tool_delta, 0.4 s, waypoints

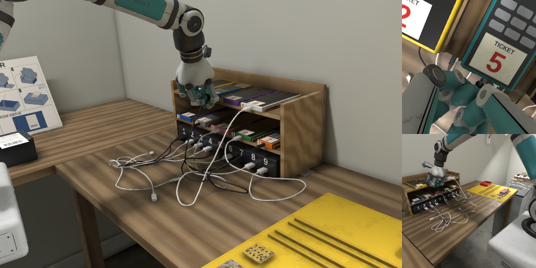R -24 307 1078, 7 95 29, 21 27 -94, 8, tips 0 -4 133, -21 7 90, 10 16 131, 14 2 115, 9 -9 115. Base. Camera 459, -2 34 94, 100 7 0

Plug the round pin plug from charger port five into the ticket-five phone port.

R498499496500500500492t500504496i501500504m498497498r499493494l503506494 B500500500
